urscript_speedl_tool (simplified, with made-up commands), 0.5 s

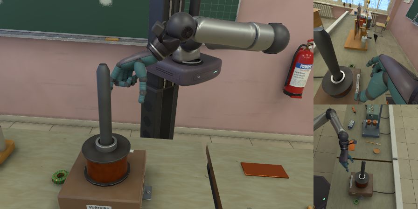R -71 292 611, -15 90 -42, -94 0 34, 58, tips 15 -3 124, 15 96 125, 6 44 74, -10 41 66, -22 39 60. Camera 549, 3 46 89, 100 -6 0

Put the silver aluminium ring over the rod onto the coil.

speedl(in_tool([-0.001, -0.001, -0.004, 0.00, 0.00, 0.00]), a=5)
rq_move(102)
set_thumb([0.000, 0.000, 0.000])
set_index([0.000, 0.000, 0.000])
set_middle([0.000, 0.000, 0.000])
set_ring([0.000, 0.000, 0.000])
set_little([0.000, 0.000, 0.000])
